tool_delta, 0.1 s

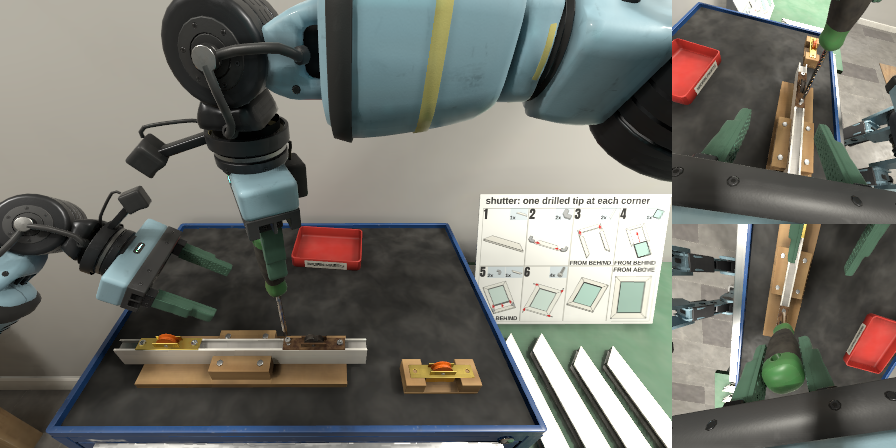R -74 242 251, 1 100 0, -42 1 91, 33. L -174 338 284, 83 56 1, 0 2 -100, 70. Base. Head 0 38. Camera 480, 0 61 79, 100 0 0

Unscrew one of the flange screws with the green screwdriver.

R500500500500500559468 L500500500 B500500500
